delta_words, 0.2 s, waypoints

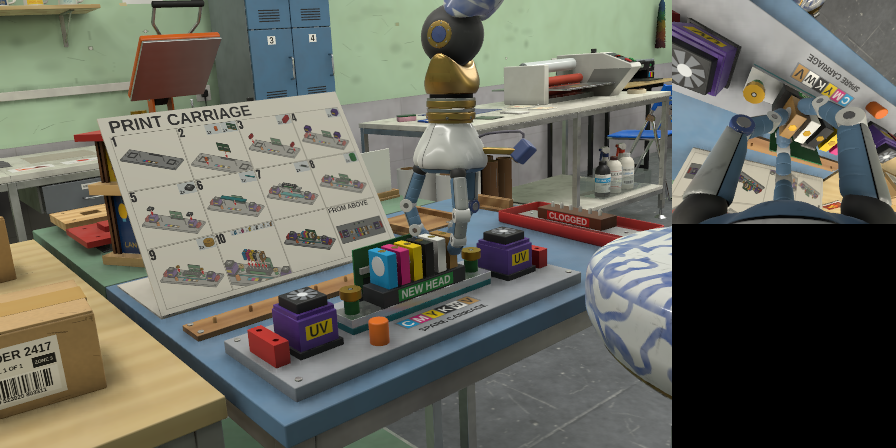R 126 234 805, -6 100 -3, -81 -7 -58, 20, tips 0 -2 144, 24 13 145, -22 12 145. Base. Camera 304, -2 24 97, 100 8 0

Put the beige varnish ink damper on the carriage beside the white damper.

R up 1 tipaway 0 close 8t500500499i499500500m501500500 B500500500
